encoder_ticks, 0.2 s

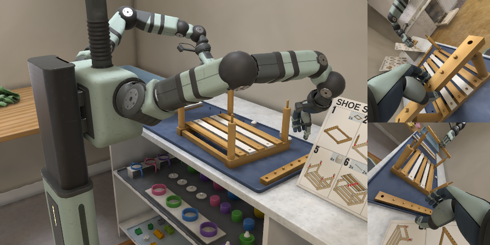R joints 149 58 18 71 52 -63 -134, 466 -451 175, 1 1 -100, 43 90 1, 42, tips 13 12 104, 18 67 105, 3 66 105, -11 67 102. L joints 132 18 36 77 -2 -63 -80, 525 57 213, -5 -1 -100, 12 99 -2, 25, tips 12 -20 104, 18 -57 105, 4 -57 105, -11 -57 102. Torso joints 676. Base. Camera -428 -1072 634, 55 75 -38, 80 -60 -2
3740,2710,2254,2856,2636,1330,522,42,13,12,104,18,67,105,3,66,105,-11,67,102,3547,2248,2460,2922,2027,1335,1136,25,12,-20,104,18,-57,105,4,-57,105,-11,-57,102,676,0,0,2048

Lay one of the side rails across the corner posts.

3739,2710,2253,2855,2635,1329,522,42,13,12,104,18,67,105,3,66,105,-11,67,102,3545,2247,2460,2923,2026,1339,1136,10,12,-39,99,17,-49,103,4,-50,102,-11,-55,101,676,0,0,2048
